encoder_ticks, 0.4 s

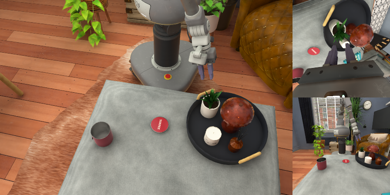R joints -55 66 25 119 23 -29 -1, 105 460 247, 0 43 -90, -63 70 33, 28. Torso joints 39. Camera 655 930 1087, -26 -51 -82, -85 52 -5
1425,2801,2336,3405,2309,1720,2036,28,39

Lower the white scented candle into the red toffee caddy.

1446,2807,2307,3342,2155,1788,1922,28,39
